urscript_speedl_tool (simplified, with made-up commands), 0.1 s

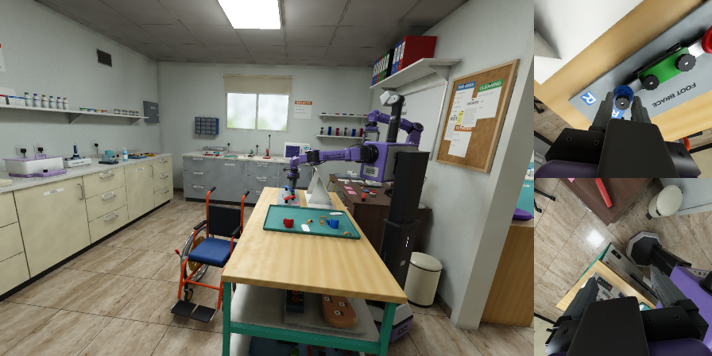R 853 62 1855, 0 100 0, 75 0 -66, 94. L 232 456 1753, 0 100 0, -77 0 -64, 33. Base. Camera 523, 1 22 98, 100 -5 0

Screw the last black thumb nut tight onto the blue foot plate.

right: speedl(in_tool([0.000, 0.000, 0.000, 0.00, 0.00, 0.00]), a=5)
right: rq_move(0)
left: speedl(in_tool([0.000, 0.000, 0.000, 0.03, 0.01, -2.12]), a=5)
left: rq_move(164)
set_base([0.000, 0.000, 0.00])
